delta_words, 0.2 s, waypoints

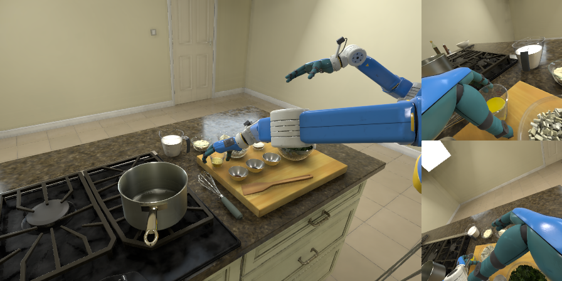R 360 241 1034, -77 38 -52, -45 26 86, 96, tips 15 -12 123, 21 106 124, 4 106 125. L 37 558 914, -24 90 35, 95 14 28, 86, tips 15 4 125, 21 -97 126, 4 -97 125. Camera 618, 1 46 89, 100 -2 0

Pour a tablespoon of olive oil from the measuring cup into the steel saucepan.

R right 0 tipaway 0 L right 0 tipaway 0 close 20t500490500i500512500m500512500
